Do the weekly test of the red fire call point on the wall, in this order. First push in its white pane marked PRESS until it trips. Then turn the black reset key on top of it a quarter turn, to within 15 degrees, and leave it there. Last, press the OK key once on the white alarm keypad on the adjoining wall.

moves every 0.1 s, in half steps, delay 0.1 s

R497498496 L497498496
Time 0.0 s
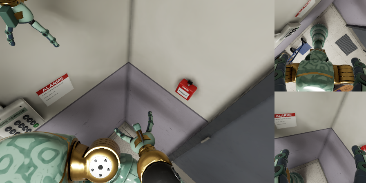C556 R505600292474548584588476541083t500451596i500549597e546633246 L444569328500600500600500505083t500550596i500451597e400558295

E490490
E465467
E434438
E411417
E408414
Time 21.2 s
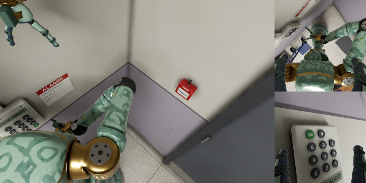C556 R414680313409542506490491401083t500449596i500551597e498630339 L443569328500600500600500505083t500550596i500451597e399558295

Ri500499500
Rt500501500i500498500
hold
hold
hold
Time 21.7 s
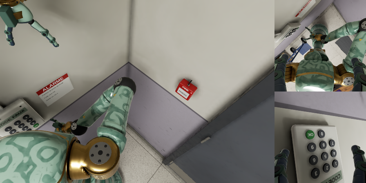C556 R414680313409542506490491401083t500450596i500549597e498630339 L443569328500600500600500505083t500550596i500451597e399558295

done
